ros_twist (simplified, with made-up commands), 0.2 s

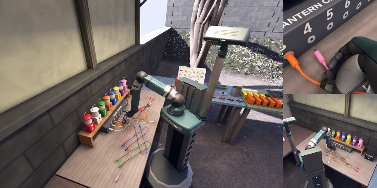R 344 -425 765, 64 4 -77, -40 -84 -38, 0, tips 17 37 106, 18 57 108, 6 43 74. Base. Camera 815 560 1752, -51 -70 -51, -82 58 2

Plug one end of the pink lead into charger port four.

twist: {linear: {x: 0.000, y: 0.000, z: 0.000}, angular: {x: 0.00, y: 0.00, z: 0.00}}
gripper: {position: 0.000}
thumb: {thumb_x: 0.000, thumb_y: -0.022, thumb_z: 0.001}
index: {index_x: 0.001, index_y: -0.013, index_z: 0.001}
middle: {middle_x: 0.000, middle_y: 0.000, middle_z: 0.000}
cmd_vel: {linear: {x: 0.000, y: 0.000}, angular: {z: 0.00}}
